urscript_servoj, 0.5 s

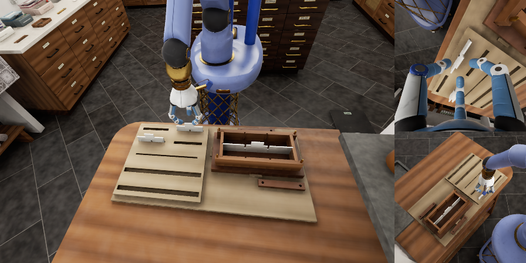R joints 13 22 1 125 0 34 -13, 419 -81 99, 0 0 -100, 100 1 0, 40, tips 0 -28 147, 24 14 147, -24 14 147. Torso joints 580. Base. Camera 884 56 610, -62 -14 -77, -13 99 -8
servoj([0.2336, 0.3778, 0.0117, 2.1774, -0.0055, 0.5850, -0.2254])
rq_move(183)
set_thumb([0.000, -0.028, 0.147])
set_index([0.024, 0.014, 0.147])
set_middle([-0.024, 0.014, 0.147])
set_torso([0.580])
set_base([0.000, 0.000, 0.0000])

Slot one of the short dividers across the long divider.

servoj([0.2281, 0.4115, 0.0088, 2.1822, -0.0102, 0.5460, -0.2180])
set_index([0.025, 0.015, 0.146])
set_middle([-0.025, 0.014, 0.147])
set_base([0.000, 0.000, -0.0001])
